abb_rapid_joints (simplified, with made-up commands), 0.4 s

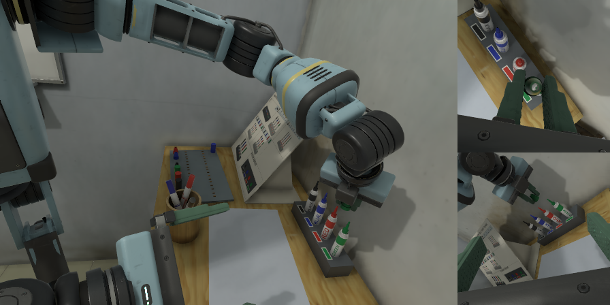R joints 61 -13 -73 58 120 -20 140, 421 332 245, 7 99 -10, 75 -12 -65, 110. L joints 66 73 -66 81 53 -87 -64, 406 663 185, -11 50 -86, 97 26 2, 20. Torso joints 489. Base. Camera 563 194 503, -68 55 -49, 58 81 11
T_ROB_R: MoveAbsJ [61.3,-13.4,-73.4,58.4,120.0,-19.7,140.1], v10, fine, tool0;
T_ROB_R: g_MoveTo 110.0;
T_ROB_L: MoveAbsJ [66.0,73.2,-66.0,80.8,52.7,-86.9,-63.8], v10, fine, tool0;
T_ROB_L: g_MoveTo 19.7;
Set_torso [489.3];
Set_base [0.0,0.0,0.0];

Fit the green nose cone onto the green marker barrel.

T_ROB_R: MoveAbsJ [61.2,-13.4,-73.4,58.4,120.0,-19.8,140.0], v10, fine, tool0;
T_ROB_L: MoveAbsJ [66.6,68.2,-66.1,72.9,51.7,-84.8,-68.9], v80, fine, tool0;
T_ROB_L: g_MoveTo 0.4;
Set_base [0.1,-0.2,0.0];
